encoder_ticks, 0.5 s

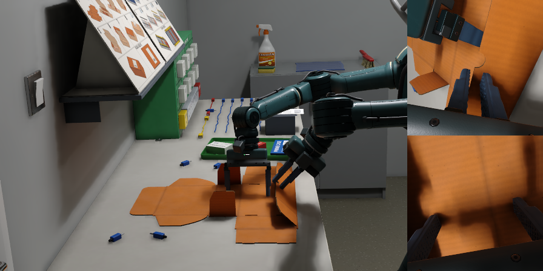R joints 80 14 -89 63 92 -74 -43, 558 -16 17, 0 25 -97, 100 2 0, 99. L joints 93 18 -110 116 41 -82 19, 469 23 62, 68 0 -74, -74 0 -68, 16. Torso joints 378. Base. Camera 454 1658 667, 12 -95 -28, -99 -11 -6
2960,2202,1031,2763,3096,1212,1554,99,3104,2253,797,3367,2519,1115,2262,16,378,0,0,2048

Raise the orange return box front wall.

2950,2202,1024,2767,3089,1221,1557,100,3113,2258,814,3367,2558,1115,2242,28,377,0,0,2048
